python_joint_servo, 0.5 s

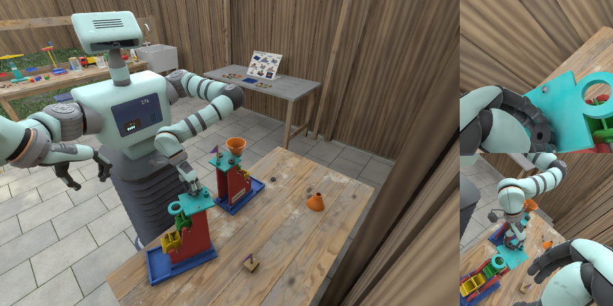R joints 80 76 -42 86 -94 121 96, 437 -282 561, -9 -3 -100, 9 100 -3, 34, tips 13 16 104, 20 63 105, 6 62 105. L joints 93 27 -89 115 87 -109 154, 400 -25 303, 0 -2 -100, -99 -11 0, 20, tips 12 -23 104, 21 -55 105, 4 -57 105. Torso joints 315. Base. Camera 886 -314 867, -57 58 -59, 73 69 -3
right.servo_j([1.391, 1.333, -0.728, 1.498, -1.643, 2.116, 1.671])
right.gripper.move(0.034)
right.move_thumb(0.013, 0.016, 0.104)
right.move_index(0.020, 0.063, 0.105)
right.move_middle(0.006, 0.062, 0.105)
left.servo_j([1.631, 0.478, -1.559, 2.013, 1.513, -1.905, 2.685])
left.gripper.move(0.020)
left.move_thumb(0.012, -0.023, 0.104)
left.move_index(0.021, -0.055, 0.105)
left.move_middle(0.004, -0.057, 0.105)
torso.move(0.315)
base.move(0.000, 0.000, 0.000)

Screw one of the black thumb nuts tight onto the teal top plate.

right.servo_j([1.390, 1.334, -0.727, 1.498, -1.643, 2.116, 1.670])
left.servo_j([1.486, 0.641, -1.463, 2.100, 1.216, -1.536, 1.967])
left.gripper.move(0.005)
left.move_thumb(0.016, -0.051, 0.093)
left.move_index(0.018, -0.040, 0.100)
left.move_middle(0.004, -0.044, 0.100)
